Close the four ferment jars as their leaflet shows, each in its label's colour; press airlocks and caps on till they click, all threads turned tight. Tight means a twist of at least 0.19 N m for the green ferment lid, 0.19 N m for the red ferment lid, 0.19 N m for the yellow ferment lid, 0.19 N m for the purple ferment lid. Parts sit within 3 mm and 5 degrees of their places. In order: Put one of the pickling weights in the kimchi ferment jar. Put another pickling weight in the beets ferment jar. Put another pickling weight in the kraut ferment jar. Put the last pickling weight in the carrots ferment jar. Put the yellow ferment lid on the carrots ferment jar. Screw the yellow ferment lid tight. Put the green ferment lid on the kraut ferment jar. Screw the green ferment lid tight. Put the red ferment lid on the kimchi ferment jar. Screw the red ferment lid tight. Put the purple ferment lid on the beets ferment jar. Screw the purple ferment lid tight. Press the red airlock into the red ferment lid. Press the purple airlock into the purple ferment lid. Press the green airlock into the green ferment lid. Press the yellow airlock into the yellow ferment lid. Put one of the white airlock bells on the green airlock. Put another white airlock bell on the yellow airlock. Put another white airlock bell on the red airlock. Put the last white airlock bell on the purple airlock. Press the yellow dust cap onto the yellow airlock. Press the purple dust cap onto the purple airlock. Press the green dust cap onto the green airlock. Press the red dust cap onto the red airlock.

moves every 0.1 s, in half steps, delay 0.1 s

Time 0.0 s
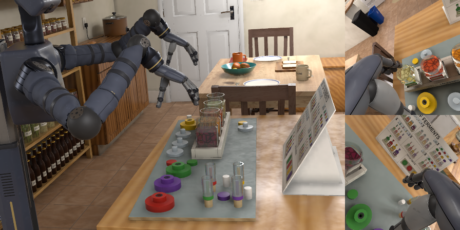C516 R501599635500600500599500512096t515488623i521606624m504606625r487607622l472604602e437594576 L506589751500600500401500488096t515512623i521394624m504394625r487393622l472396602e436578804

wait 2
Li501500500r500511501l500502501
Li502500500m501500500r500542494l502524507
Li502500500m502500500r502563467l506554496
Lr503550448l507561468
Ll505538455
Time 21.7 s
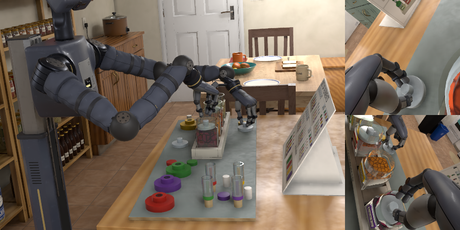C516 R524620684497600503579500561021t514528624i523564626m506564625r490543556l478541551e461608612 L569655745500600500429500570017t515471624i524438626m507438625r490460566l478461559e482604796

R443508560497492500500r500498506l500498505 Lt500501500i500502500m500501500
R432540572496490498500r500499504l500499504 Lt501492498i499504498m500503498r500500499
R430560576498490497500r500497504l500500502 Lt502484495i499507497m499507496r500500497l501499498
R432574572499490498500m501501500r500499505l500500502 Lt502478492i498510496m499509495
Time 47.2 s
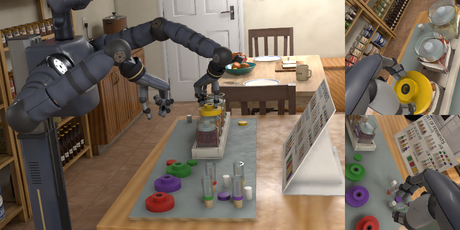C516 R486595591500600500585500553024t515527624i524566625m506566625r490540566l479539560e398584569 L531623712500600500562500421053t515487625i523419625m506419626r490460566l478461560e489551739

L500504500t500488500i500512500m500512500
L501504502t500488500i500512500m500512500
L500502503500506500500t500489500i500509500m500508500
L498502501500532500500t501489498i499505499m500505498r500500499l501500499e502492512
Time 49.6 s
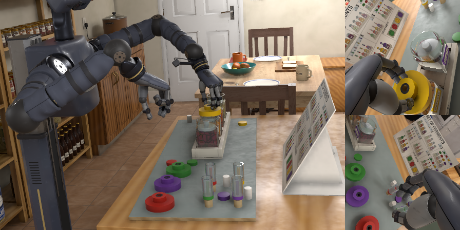C516 R486595591500600500585500553024t515527624i524566625m506566625r490540566l479539560e398584569 L531624712500600500454500589035t515479624i523428626m505430625r490458556l478459551e484560802

L498502501500574500500
L497502500500584500500
L497502500500594500500
L497502500500602500500e532524421
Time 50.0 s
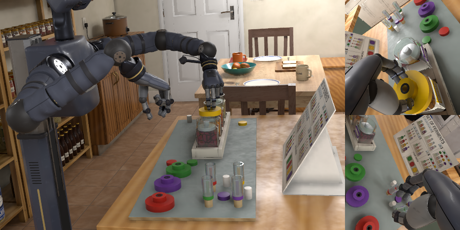C516 R486595591500600500585500553024t515527624i524566625m506566625r490540566l479539560e398584569 L531624712500600500510500600035t515479624i523428626m505430625r490458556l478459551e489573795

L498502501502608499500
L498502501502610499500
L498502501503610500500
L498502501503610500500e513490372
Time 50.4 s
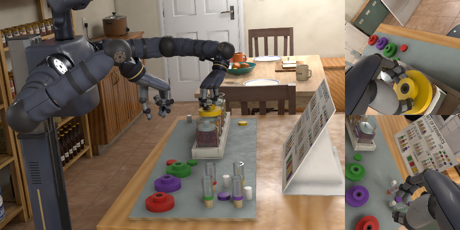C516 R486595591500600500585500553024t515527624i524566625m506566625r490540566l479539560e398584569 L531624711500600499578500562035t515479624i523428626m505430625r490458556l478459551e495575772

L498502501502602499500
L497502502502590499500e496484411
L498500504503578500500t500465488m501515495r500499500l500499500e490462426
L499500506503568500500t496465487e488454440
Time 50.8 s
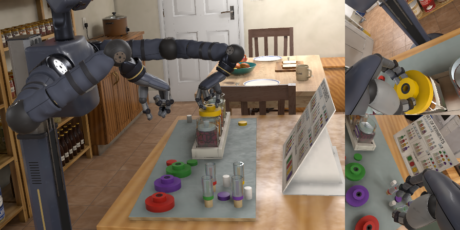C516 R486595591500600500585500553024t515527624i524566625m506566625r490540566l479539560e398584569 L531624711500600499600500496034t521479625i523428626m505432625r490458556l478459551e495570752

L501500507502556499500e492466461
L501500507502544499500t493464487m501513495e494476474
L501500507503534498500t490465488
Lt486465487
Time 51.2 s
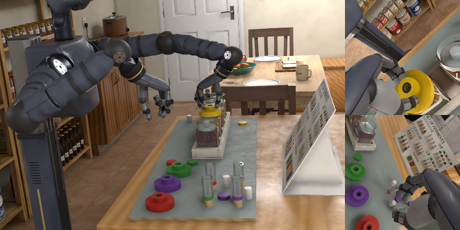C516 R486595591500600501585500553024t515527624i524566625m506566625r490540566l479539560e398584569 L530624710499600499592501460033t526479624i522428626m505433625r490457556l478458551e494565746

hold
L505500509502504499500t482465487m502511495
Lt481465487
L500500503500500500500
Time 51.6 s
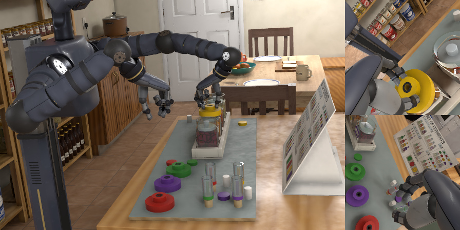C516 R486595591500600500585500553024t515527624i524566625m506566625r490540566l479539560e398584569 L530624710499600499590501457033t527478624i522427626m505434625r490457556l478458551e493565745

hold
Lt480465486i500520494
hold
hold
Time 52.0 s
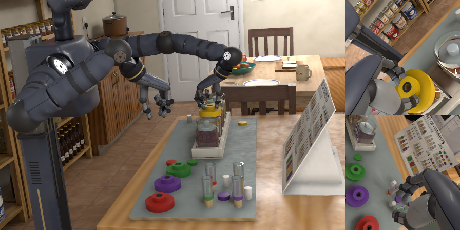C516 R487595591500600500585500553024t515527624i524566625m506566625r490540566l479539560e398584569 L530624710498600498591501459033t525479624i523428626m505433625r490457556l478458551e494565745

Lt484465488i499518495m501511496
L501498504t494483496i499509498m501505498
Lt500501500i499500500m500499500
Lt500502500i500499500m500498500
L501494504t498503500i500497500m500497500e499490498
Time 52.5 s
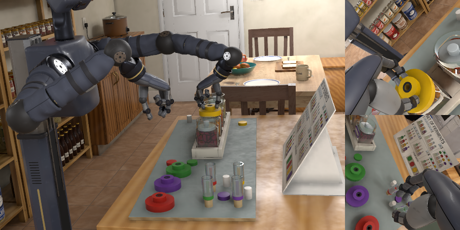C516 R486595591500600500585500553024t515527624i524566625m506566625r490540566l479539560e398584569 L530624710498600499591501458036t527481624i524426626m505433625r490457556l478458551e493565745

L501484504t498503500i500496500m500496500e498478497
L500470500t496507500i500492500m500489500r500501502l501501502e493468495
L494448489500494500500t493509500i500492500m501485500r500503504l500501502e487454487
L489434476500484500500t492506500m501489500r500502506l501502505e482446474
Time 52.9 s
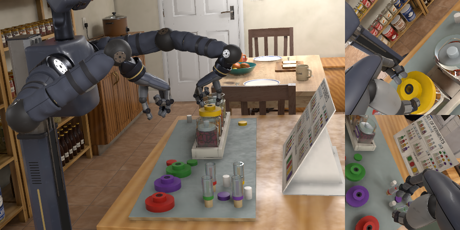C516 R486595591500600500585500553024t515527624i524566625m506566625r490540566l479539560e398584569 L530620710499600499591501458049t524486624i524420626m505424625r490458557l478458552e492558744

L477446455500470500500t494502500i500498500m501496500r500501504l500501503e487466480
L466472435502456499500t496500500l501502504e495494494
L463498427500448500500t498499500r500500502l501502503e505514506
L462512426500444500500r500500502l501501503e509524518
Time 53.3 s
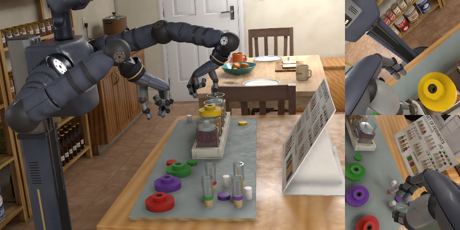C516 R486595591500600500585500553024t515527624i524566625m506566625r490540566l479539560e398584569 L525610699500600500598500482059t516490624i524417626m506417625r490460562l478461557e491555741

L462522426500442500500r500500502e511530524
L462526426499440498500r500500502e514534530
L463532427499440498500r500500502l500500501e514540530
L466534428499442498500e511546524
